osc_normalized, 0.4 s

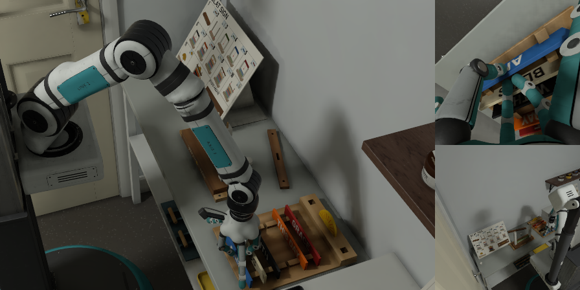R 467 -311 47, 0 0 -100, 100 6 0, 14, tips 0 -15 146, 111 -36 131, 9 12 146, -9 12 146, -112 -37 129. Base. Camera 55 -1212 1360, 26 68 -69, 95 -32 4

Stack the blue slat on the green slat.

[-0.001, 0.002, -0.034, 0.000, 0.000, 0.000, 0.82, 0.000, 0.006, 0.000, 0.000, 0.000, 0.000, 0.000, 0.000, 0.000, 0.006, -0.008, 0.002, 0.000, 0.000, 0.000, 0.000, 0.000, 0.000]
